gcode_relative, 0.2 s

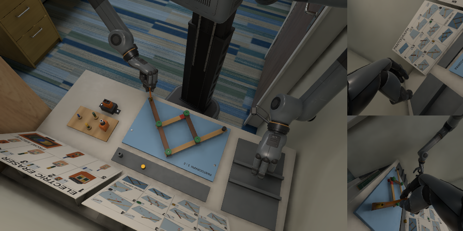R 371 -8 954, 43 37 -82, -28 92 27, 0, tips 17 37 123, 24 54 125, 6 45 64, -14 43 57. L 418 504 979, 35 30 -88, -92 -3 -38, 29, tips 17 -24 123, 26 -70 124, 6 -70 124, -13 -40 66. Base. Camera 748 364 1696, -40 -26 -88, -58 81 3

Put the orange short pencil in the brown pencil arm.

T1 G91 G1 X0.2 Y0.3 Z-1.8
